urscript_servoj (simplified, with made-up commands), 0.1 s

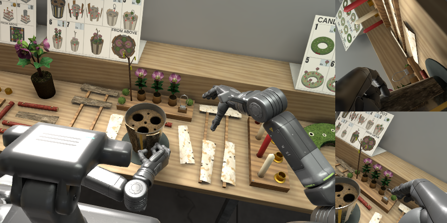R joints 95 68 -70 110 -86 62 -146, 475 -225 1178, 5 38 -92, 95 28 16, 96, tips 15 -12 123, 21 106 124, 4 106 125, -13 107 122, -28 104 102. L joints 57 8 -95 112 -27 -96 4, 444 -49 977, 86 47 -19, -48 88 0, 20, tips 17 -23 107, 17 -71 108, 6 -45 64, -10 -42 57, -22 -41 51. Torso joints 325. Base. Camera -137 -160 1796, 68 8 -73, 17 -98 6
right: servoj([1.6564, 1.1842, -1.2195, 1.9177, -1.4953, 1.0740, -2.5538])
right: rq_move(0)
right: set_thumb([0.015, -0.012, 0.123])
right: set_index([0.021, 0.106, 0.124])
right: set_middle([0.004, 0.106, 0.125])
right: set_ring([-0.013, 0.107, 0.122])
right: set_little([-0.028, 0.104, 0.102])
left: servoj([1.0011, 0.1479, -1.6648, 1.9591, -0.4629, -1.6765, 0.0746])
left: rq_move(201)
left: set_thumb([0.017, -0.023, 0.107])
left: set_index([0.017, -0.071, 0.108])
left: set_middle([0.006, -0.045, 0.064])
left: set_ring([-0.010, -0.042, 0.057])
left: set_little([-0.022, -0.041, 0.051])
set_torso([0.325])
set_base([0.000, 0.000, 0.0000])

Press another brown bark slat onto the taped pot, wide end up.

right: servoj([1.6548, 1.1841, -1.2205, 1.9188, -1.4966, 1.0718, -2.5531])
left: servoj([1.0090, 0.1506, -1.7012, 1.8871, -0.4964, -1.6248, 0.1221])
left: rq_move(242)
left: set_thumb([0.017, -0.031, 0.105])
left: set_index([0.018, -0.063, 0.105])
left: set_middle([0.006, -0.045, 0.063])
left: set_ring([-0.010, -0.044, 0.056])
